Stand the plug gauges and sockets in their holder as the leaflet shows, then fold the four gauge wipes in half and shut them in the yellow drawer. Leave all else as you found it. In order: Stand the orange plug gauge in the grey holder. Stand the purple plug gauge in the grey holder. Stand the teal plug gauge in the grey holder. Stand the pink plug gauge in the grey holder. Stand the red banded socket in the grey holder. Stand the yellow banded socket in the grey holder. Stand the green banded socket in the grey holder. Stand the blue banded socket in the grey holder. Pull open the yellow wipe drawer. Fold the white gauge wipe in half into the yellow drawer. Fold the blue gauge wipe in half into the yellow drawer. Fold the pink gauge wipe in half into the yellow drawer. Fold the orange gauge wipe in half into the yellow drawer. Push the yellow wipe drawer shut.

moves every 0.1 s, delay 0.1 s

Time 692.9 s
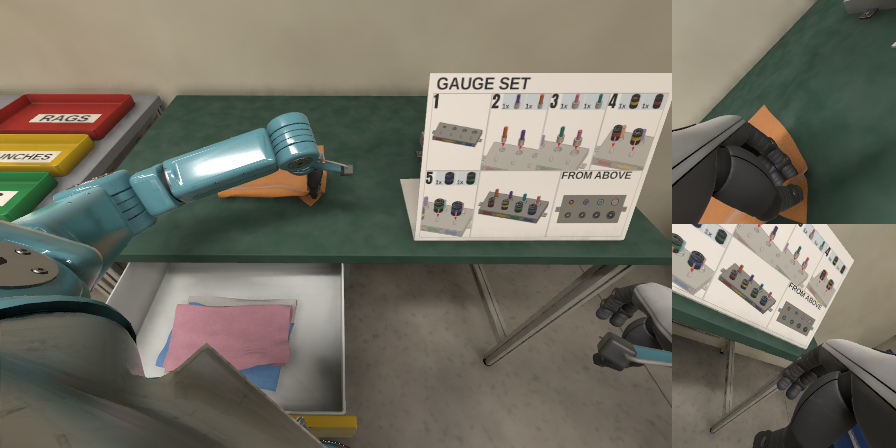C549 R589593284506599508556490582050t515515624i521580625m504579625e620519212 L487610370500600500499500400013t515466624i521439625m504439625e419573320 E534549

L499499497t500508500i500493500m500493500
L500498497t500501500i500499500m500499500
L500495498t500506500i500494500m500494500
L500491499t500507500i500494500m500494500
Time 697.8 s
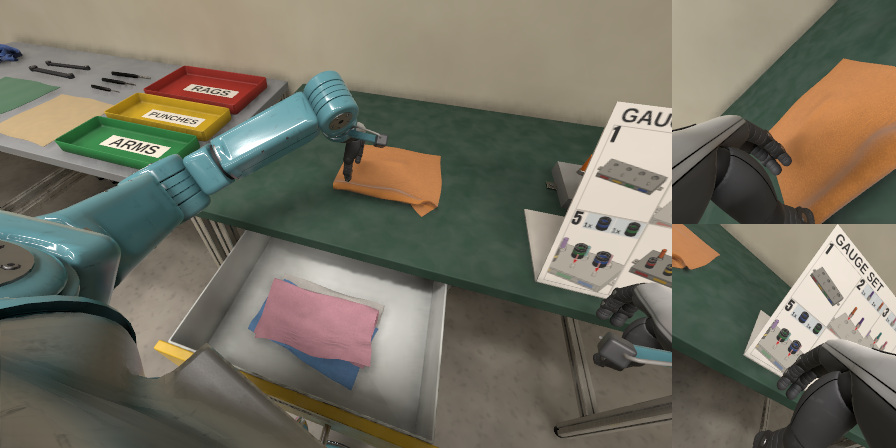C549 R589593284506599508556490582050t515515624i521580625m504579625e620519212 L509600380500600501472501404051t515486624i521421625m504420625e438572327 E534549

L508499499500501500500 B500500502
L510500499500502500500 B500501503
L511501498 B500502505
L511501497500502500500 B501503508
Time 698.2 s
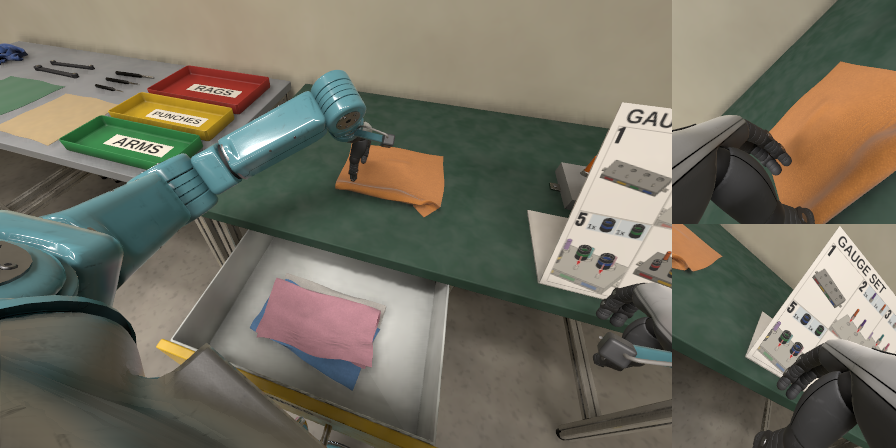C549 R588593284506599508556490582050t515515624i521580625m504579625e620519212 L513600380500600501470501404051t515486624i521421625m504420625e441572328 E534549

L515500495500502500500 B501503511
L519500495500503500500 B501504513
L522500493500503500500 B500505515
L523500492500503500500 B500505517
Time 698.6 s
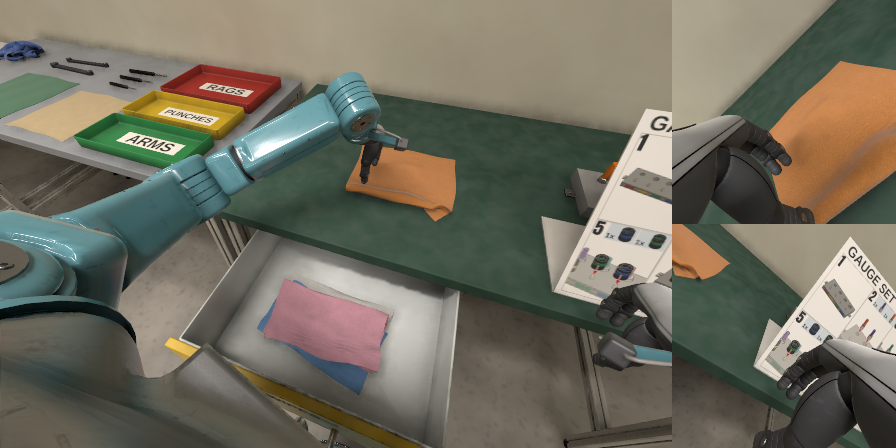C549 R588593284506599508556490582050t515515624i521580625m504579625e620519212 L520600378500600501467501406051t515486624i521421625m504420625e447573328 E534549

L526500491500504500500 B501506518
L529500490500504500500 B501507519
L531500489500504500500 B501507521
L531500488501505500500 B501507523
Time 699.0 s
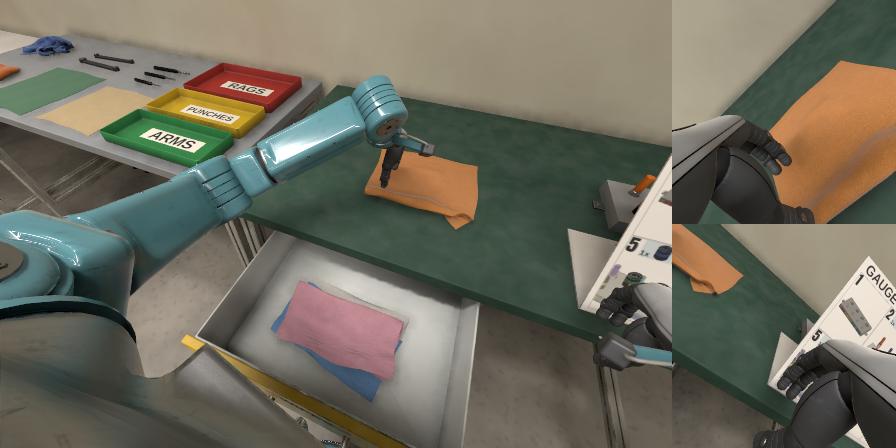C549 R589593284506599508556490582050t515515624i521580625m504579625e620518212 L532600374500600500462500408051t515486624i521421625m504420625e456573328 E534549

L532499486501505499500 B501507523
L532500486500505499500 B501507523
L532500485500505500500e524495497 B501507523
L532500485500505500500 B501507523
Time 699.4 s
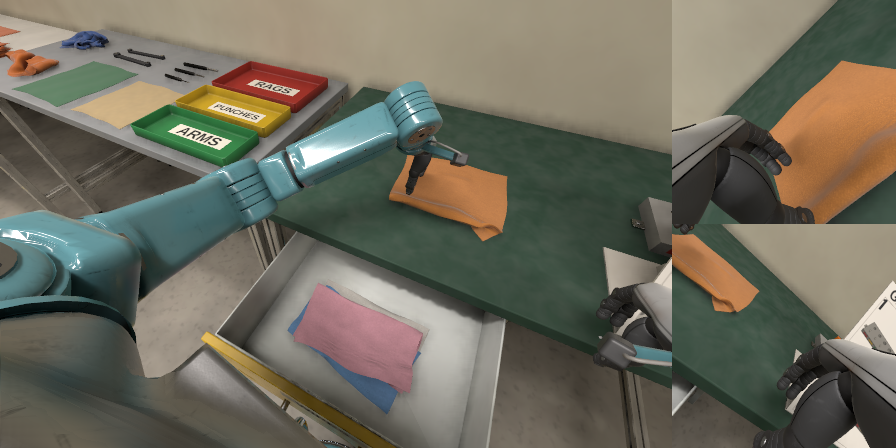C549 R589593284506599508556490582050t515515624i521580625m504579625e620518212 L546600368500600501455501411051t515486624i521421625m504420625e466572326 E534549

L530500485500505500500 B501507522
L529500485500504500500 B501507522
L528500485500504500500 B501507521
L526500485500504500500 B501507519
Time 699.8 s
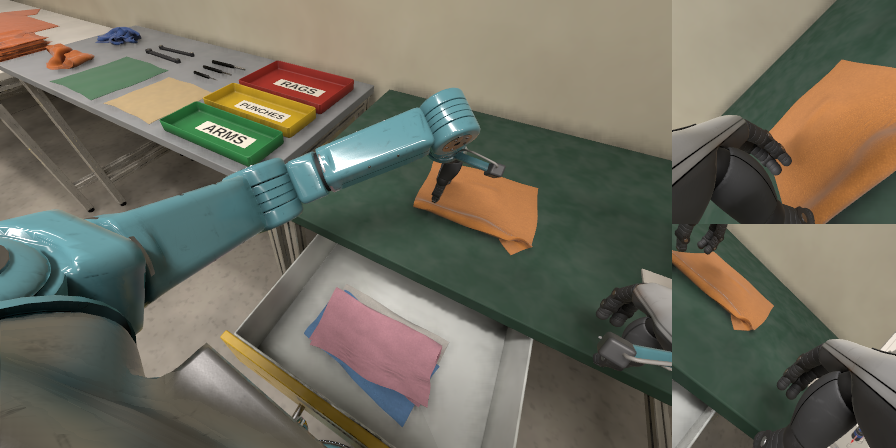C549 R589593284506599508556490582050t515515624i521580625m504579625e620519212 L558600362500600501449501414051t515486624i521421625m504420625e476570324 E534549

L523500486500504500500 B501506518
L521500487500503499500 B501505516
L518500489500503499500 B500504514
L515500491500503500500 B500504512
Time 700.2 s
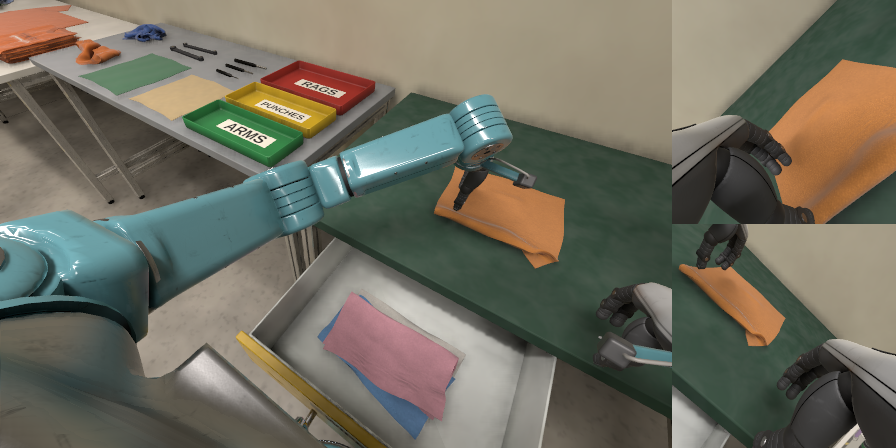C549 R589593284506599508556490582050t515515624i521580625m504579625e620519212 L567600356501600500445501416051t515486624i521421625m504420625e483569321 E534549

L512499492 B500503509
L509500495500501500500 B501502507
L506500496 B501501504
hold
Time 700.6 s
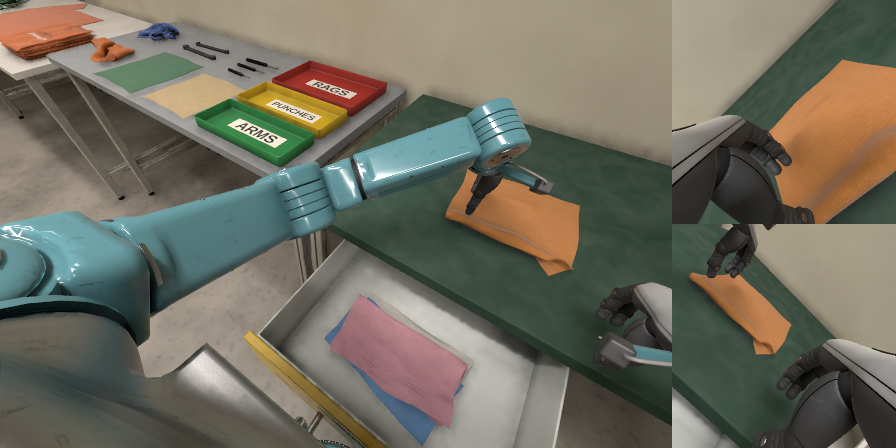C549 R589593284506599508556490582050t515515624i521580625m504579625e620519212 L571600354500600500443501418051t515486624i521421625m504420625e487568320 E534549

hold
hold
E494500
E471500
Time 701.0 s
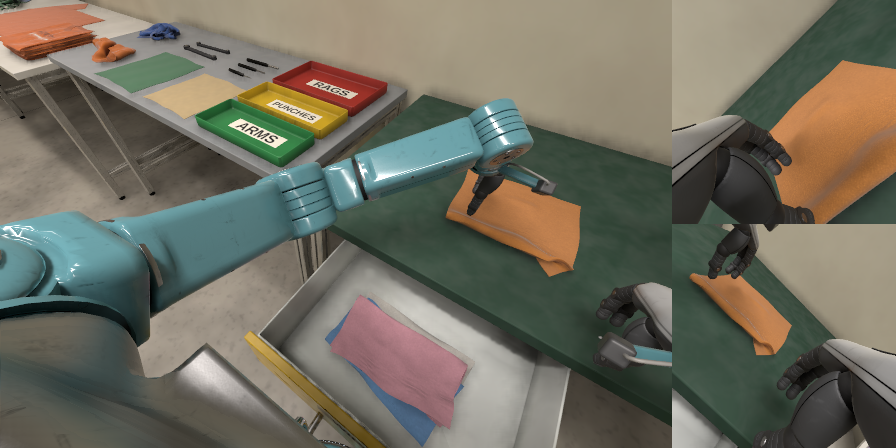C549 R588593284506599508555490583050t515515624i521580625m504579625e620519213 L570600354501600501444501417051t515486624i521421625m504420625e486568319 E534549

E439500
E409500
E393500
E398500
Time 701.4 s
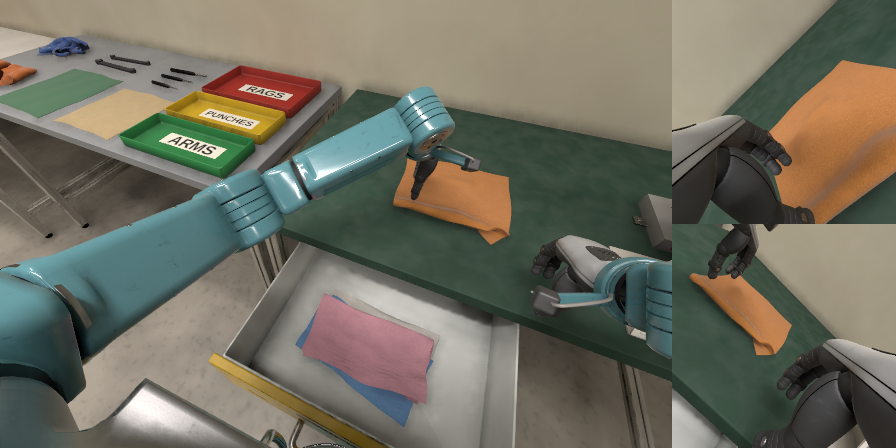C549 R566593309503599510526490596050t515515624i521580625m504579625e619519252 L527600370500600501473501404051t515486624i521421625m504420625e458568310 E515549

E423500
hold
hold
hold
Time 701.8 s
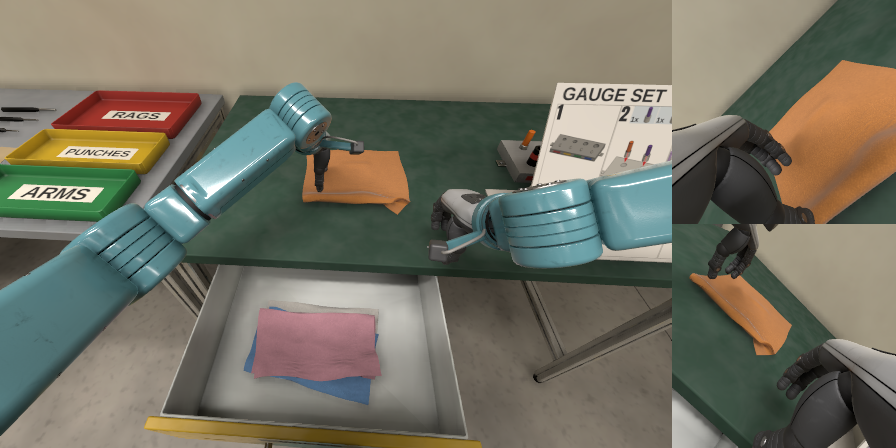C549 R543593324500599510500490599050t515515624i521580625m504579625e609519282 L489600372500600501499501400051t515486624i521421625m504420625e438568296 E500549

hold
hold
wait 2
R497502516499500500500 L499501503
R494503533 L497502505
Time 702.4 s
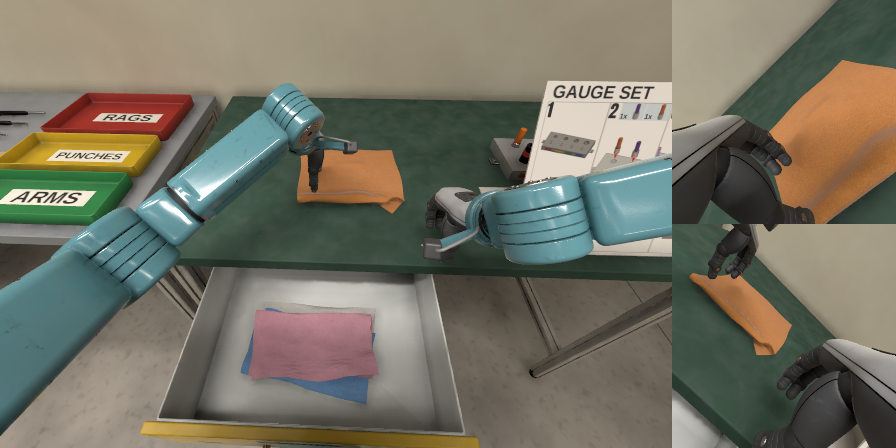C549 R542594326500600510500490600050t515515624i521580625m504579625e608519283 L488600372500600501500501400051t515486624i521421625m504420625e438568296 E500549

R493504541498500500500e484500512 L497502506
R493503541e483498513 L497502506500499500500
R493503541499499500500 L497501506
R493503541499499500500 L497501506
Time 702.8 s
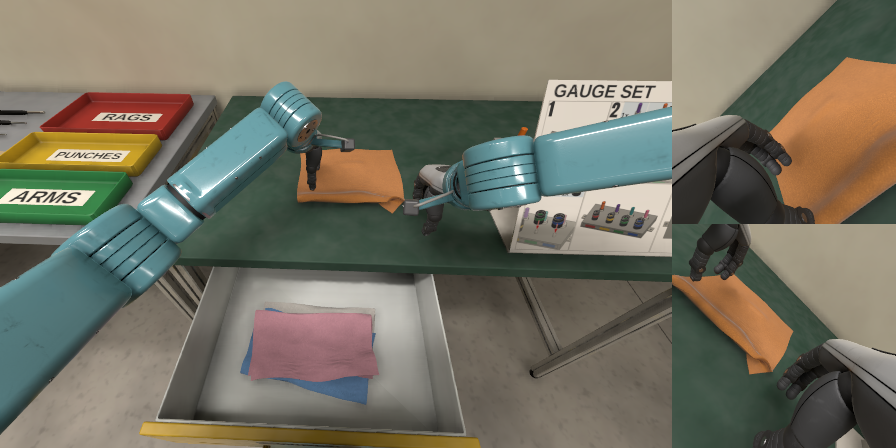C549 R539595343501600507499493600050t515515624i521580625m504579625e601518289 L487600374500600501501501400051t515486624i521421625m504420625e439567296 E500549

R493503541499500501500 L497501506
R493503540499500501500e479505513 L497502506
R493504540499500500500e477505513 L496502506501499500500
R493504539499500500500e475509514 L496503505
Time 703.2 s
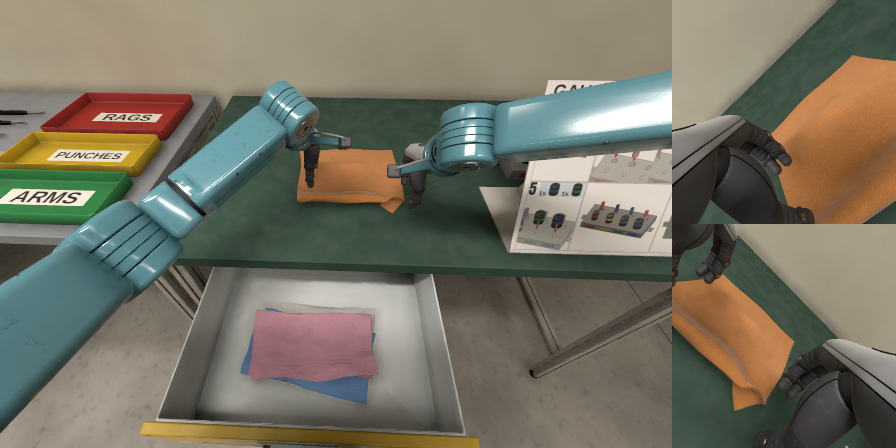C549 R536597360500600505499495600050t515515624i521580625m504579625e592521295 L486601377500600501501501400051t515486624i521421625m504420625e439566297 E500549

R495509535499500500500e478512512 L496506506
R497511531499500500500 L497505507
R498513527 L498505505
R498514526499500500500 L497505505
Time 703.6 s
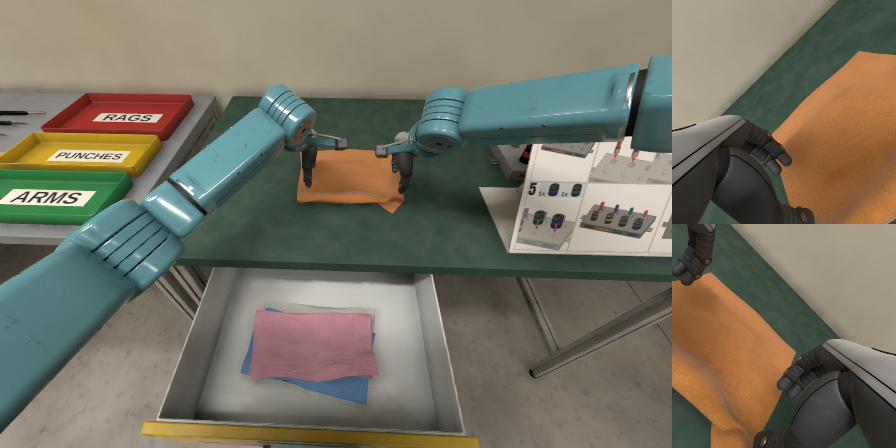C549 R534601373500600502499498600050t515515624i521580625m504579625e583527299 L484603380500600501502501400051t515486624i521421625m504420625e440566297 E500549

R498514527 L497506506
R498512525 L497506505
R498507516 L499503503
R499503506500500500500
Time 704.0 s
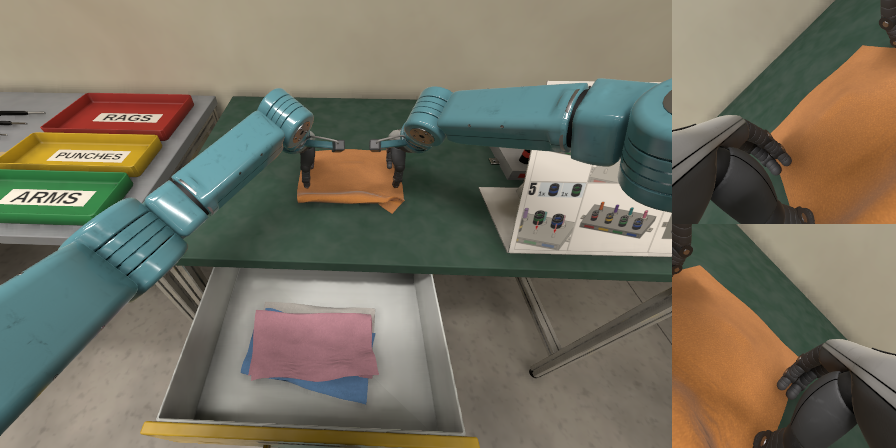C549 R533605383500600501499499600050t515515624i521580625m504579625e575534302 L483606382500600501501501400051t515486624i521421625m504420625e441566297 E500549

hold
hold
hold
R502506500 L500507500
R503512501 L500513501
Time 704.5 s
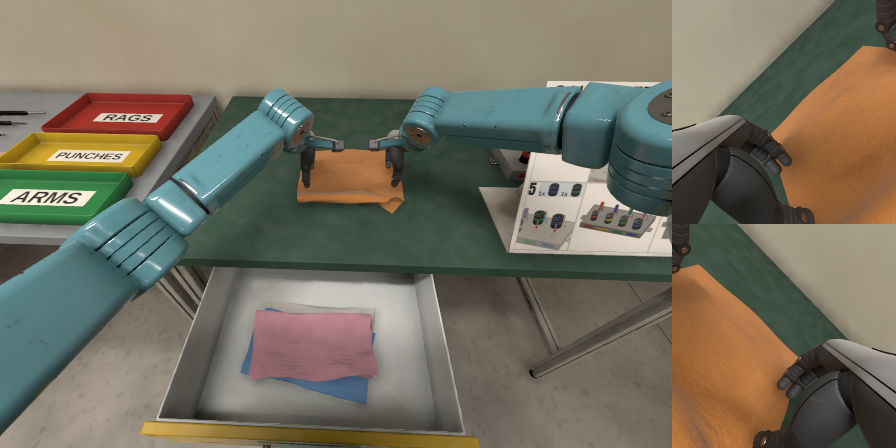C549 R533606383500600501499499600050t515515624i521580625m504579625e575535302 L483606382500600502501502400051t515486624i521421625m504420625e441566297 E500549

R503513501 L500513501
R501507500 L500508501
R500504499 L500504500
R500504500 L500503499
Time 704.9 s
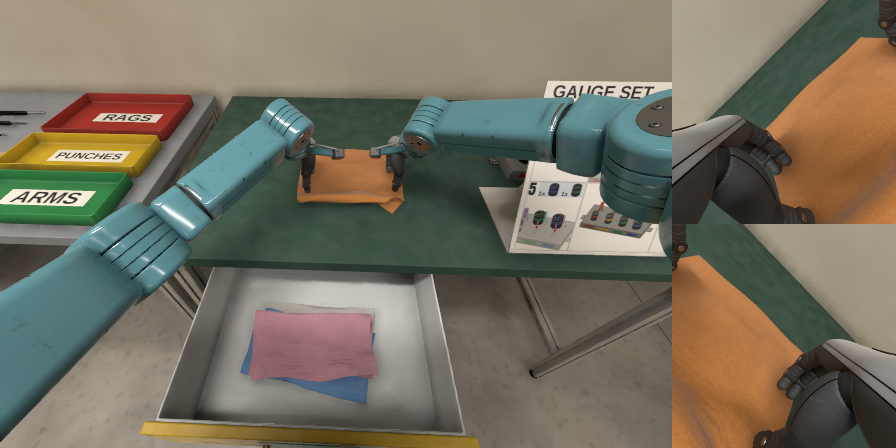C549 R534610383500600501499499600050t515515624i521580625m504579625e574537302 L483610382500600501501501400051t515486624i521421625m504420625e442567297 E500549

L500503500
L499503500t501500500
hold
Rm500501500
Lt501501500
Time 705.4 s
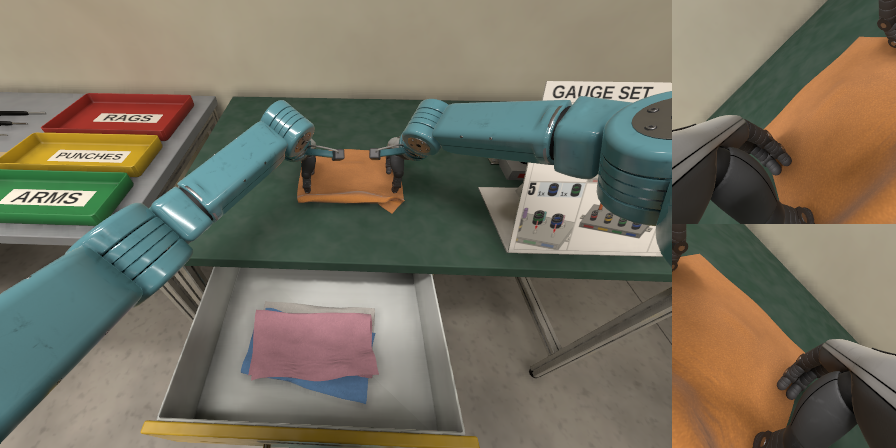C549 R534610383500600501499499600050t515514624i521580625m504579625e574538302 L483610382500600501501501400050t515485624i521421625m504420625e442567297 E500549

Rt500503500i500499500m500499500 L500503501t501498500i500501500m500501500
R500502501t500507500i500497500m500498500 Lt501494500i500504500m500502500
R500503502t501515498i500492499m500495499 L500503502t500496500m500504500
Rt502523495i500487498m500493498 Lt501491499i500505499
R500503503t502529493i500484497m500490498 L499503503t502480497i499511498m500506499
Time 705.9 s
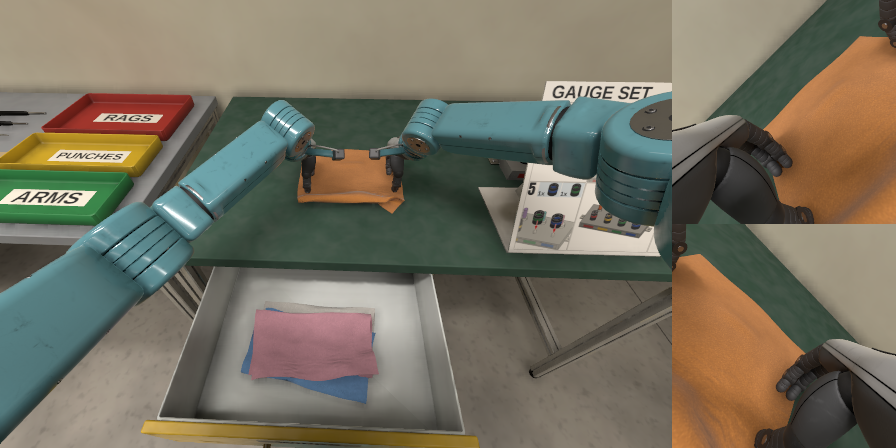C549 R534611384500600501499499600034t515524623i521572624m504575624e574538303 L483610382500600501501501400045t515484624i521425625m504424625e443567297 E500549

R500502503t502521495i500488498m500492499 L499503503t501500500i500501500m500502500
R500500502t501509498i500493499m500493500 Lt500498500i500500501m500502500
R500500501t500499502i500498501m500494500 L500502502t501491498i500506499m500505499
R500501502t499494503i500501501 Lt502480495i500515497m501509498
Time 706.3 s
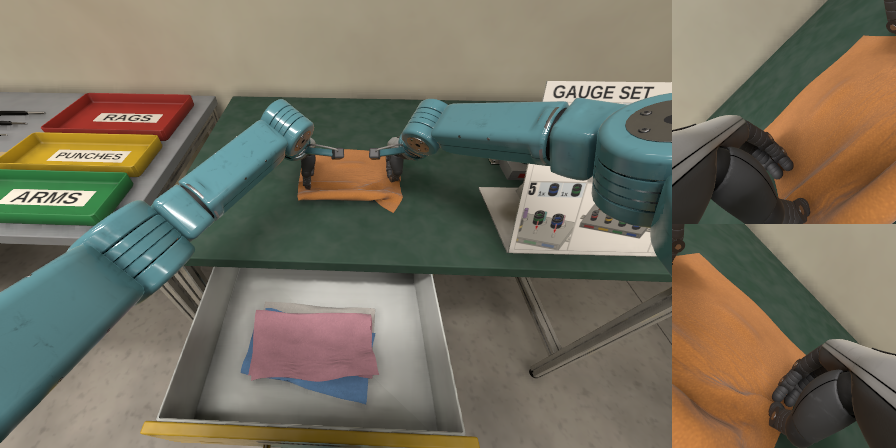C549 R534611384500600501499499600005t517543619i521560622m504566624e573539302 L483610383500600501501501400032t515476623i521430625m504428625e443566297 E500549

Rt499493504i500503502m500498501 L500502502t502475493i500516496m501509498
R500501501t499494502 Lt501481494i500512497m500508498
R500501501t499491502i500503501m500502501 L501500501t500493498m500506499
Rt499490503i500503501m500501501 L500500502t500497500i499505499m500505500
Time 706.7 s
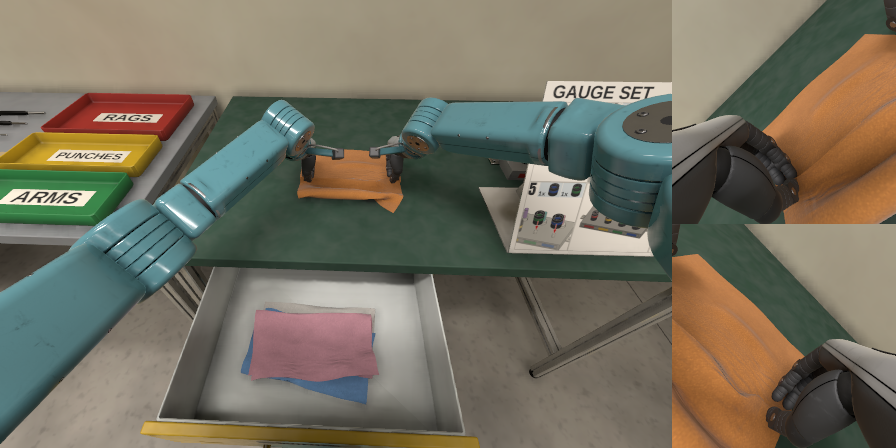C549 R534611385500600501499499600012t516537622i521562624m504564624e573539302 L483611384500600501501501400001t517456619i521442622m504438622e444566297 E500549

R500501502t499492502 Lt500500501i499503500m500502501
Rt499496502m500502501 L500501502t500500501m500501501
R500502501t500502500i500499500m501500500 Lt500501502i500503500m500501501
R500502501t501510497i500494498m500498499 L500501501
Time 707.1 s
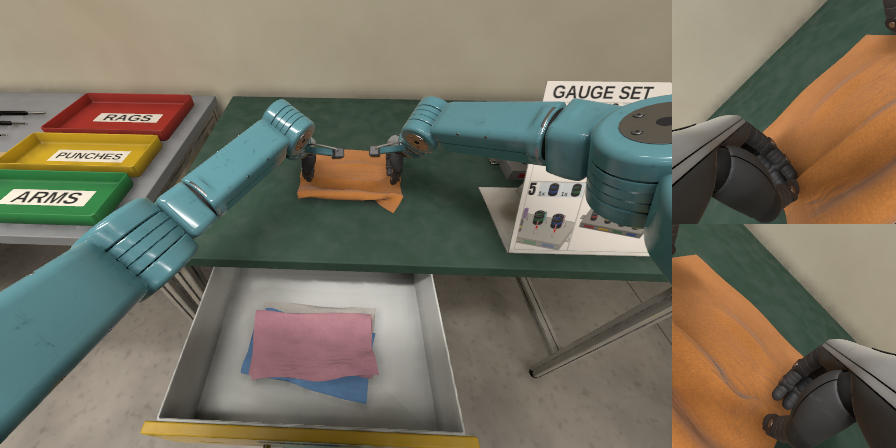C549 R534610386500600501499499600017t515532624i521564625m504565625e572539302 L483611384500600502501502400000t516457620i520443623m504441624e444566297 E500549

R500502502t502517494i500489496m500494498 L500501502m500502500
Rt502518494i500490497 Lt500502501i500502500
Rt501511496 Lt499504502i500501501m500500501
Rt500508497m500497499 Lt499505502i500499501
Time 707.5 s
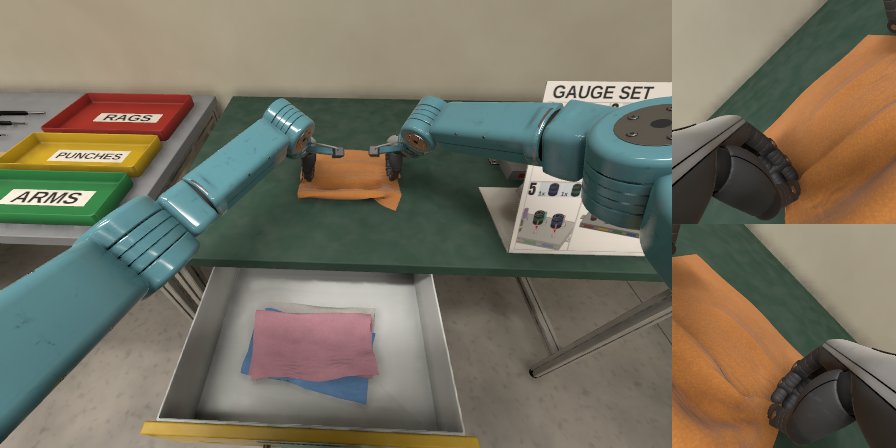C549 R534611386500600501499499600001t516543621i521558623m504561623e572540303 L483611385500600501501501400000t516458622i520444624m504442624e445565297 E500549

Rt500506498 Lt499505502
Rt500504499i500496499m500498500
Rt500501501i500498500m500499501 L500501500t500503501
R500498500t500499501i500499500 L500498500
R500495500t500498501e501493499 L500494500t500503501i501498501
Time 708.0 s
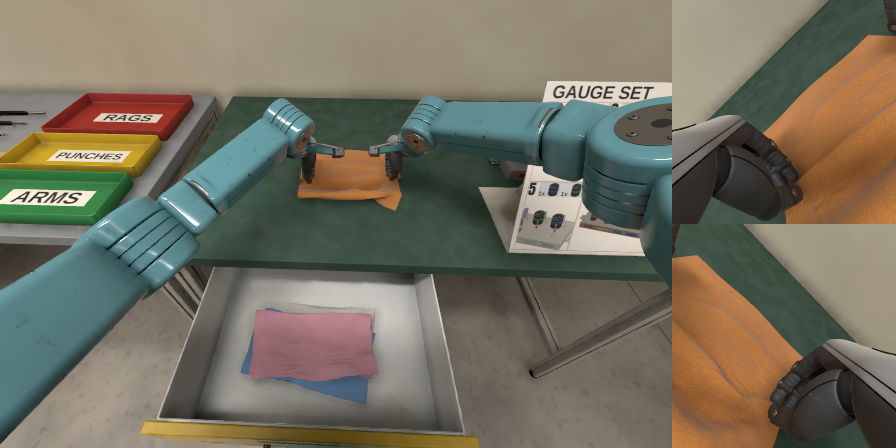C549 R534610386500600501499499600001t516543622i521558624m504560624e572539302 L483610385500600501501501400005t515463624i520443624m504442625e445565297 E500549

R500493499t500495501i500501500m500501500e501492500 L500492499t500504501i501497501m500498501
R500492497t499492502i500504502m500503501e504492499 L500492498i500497501m500497501
R500493497t499484502i500511502m500509501e505493498 L500494498t500509500i500491500m500491500
R500496497t499481502i500515501m500514501 L500496498t500514500i500486500m500487500
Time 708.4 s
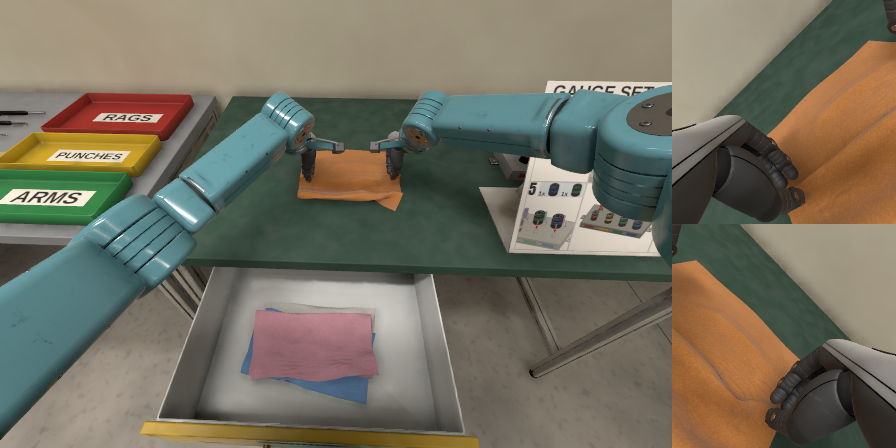C549 R534607385500600501499499600013t515534624i521562625m504563625e573536302 L483607384500600501501501400014t515468624i521439626m504438625e444565298 E500549

R500498498t500485501i500512500 L500497498t500513500i500487500m500488500
hold
hold
hold
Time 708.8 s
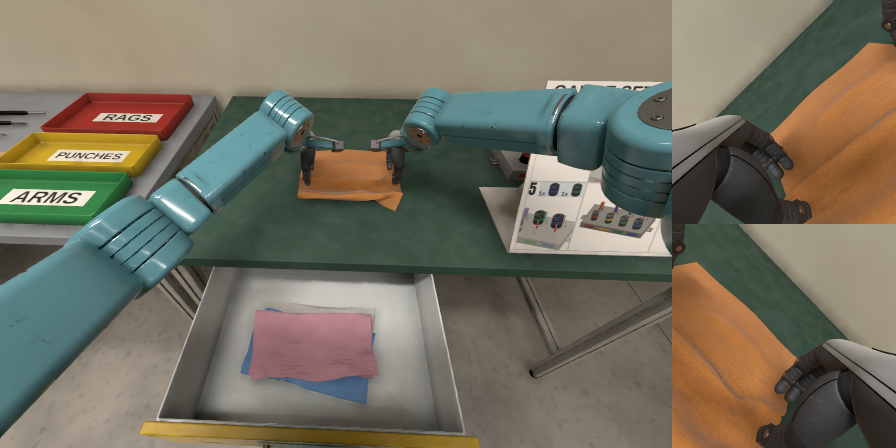C549 R534607384500600501499499600040t515520625i521574625m504575626e573535302 L483607383500600501502501400039t515480624i521426626m504426625e443565297 E500549

hold
R499504503t500497500i500503500m500502500 L501504503t500503500i500497500m500497500
R498508505 L502508506
R498508504 L502508505i500498500
R499506502 L501506502
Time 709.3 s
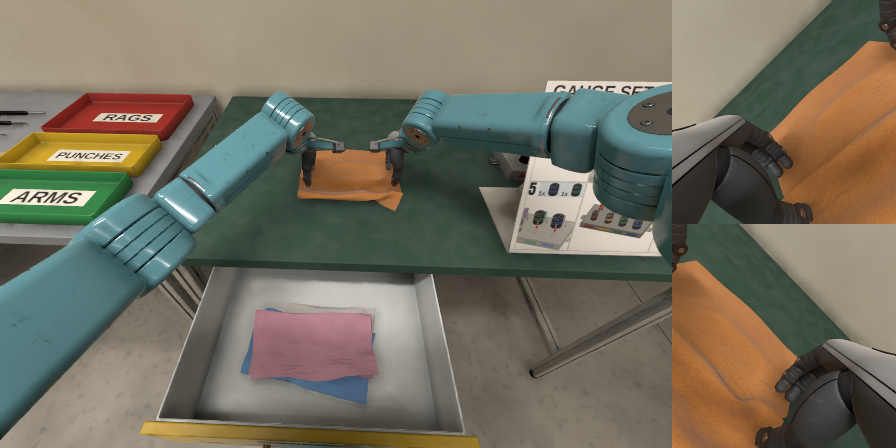C549 R533609386500600501499499600044t515517625i521577625m504576626e571538302 L484609385500600501502501400044t515482624i521423626m504424625e445564298 E500549

R500505501 L500505499
R500505500 L500506499
hold
R500503500m500501500
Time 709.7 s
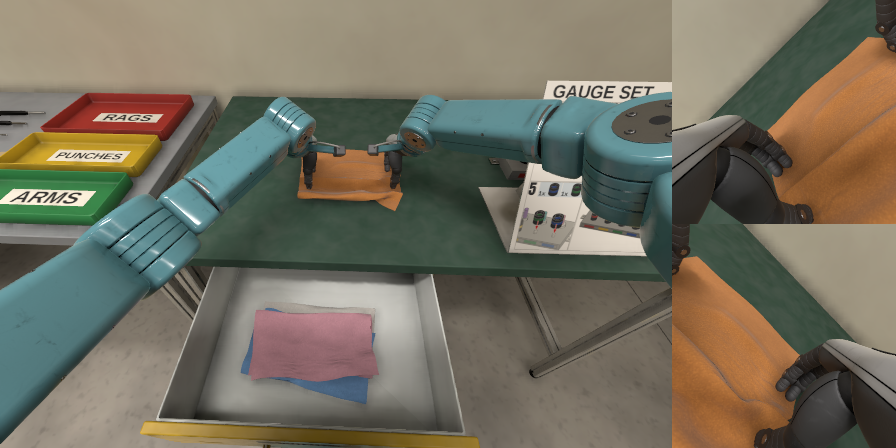C549 R533610386500600501499499600045t515517624i521577625m504576625e571539303 L484610385500600502501502400045t515483624i521423626m504423625e446565298 E500549

hold
hold
R500503499t500503500i500499500m500499500 L499503499t500498500i500502500m500501500
R500503498t501508499i500495499m500497499 L499503498t501492499i500505499m500503499
R500503498t501516498i500490499m500494499 L499503498t501485498i500510499m500505499
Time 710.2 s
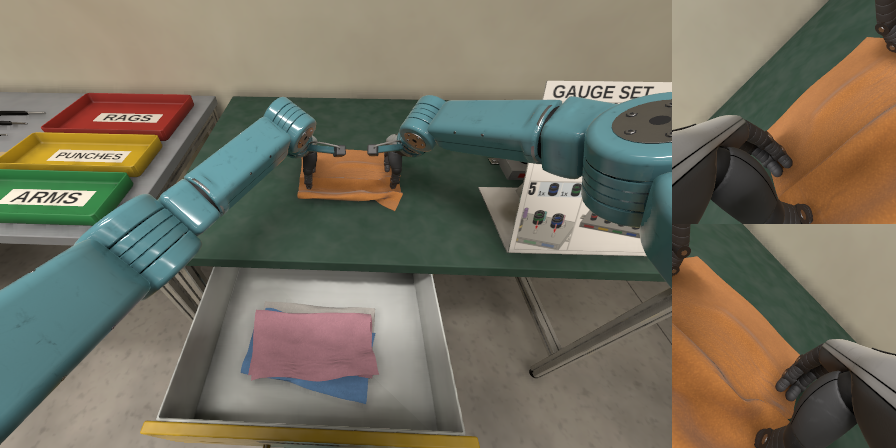C549 R533610386500600501499499600042t515518624i521575625m504576625e571539303 L484610385500600501501501400041t515481624i521425625m504424625e445565298 E500549

R501503498t502524494i499485497m500491498 L500503498t502477495i500514497m500508498
R501503498t503527492i499485496m500491498 L500503498t502476493i499515496m500509498
R501502498t502520493i499488497m500491498 Lt501483495i499512497m500509498
R500501497t501507498i500495499m500493499 L500501497t500494498i500506499m500507499
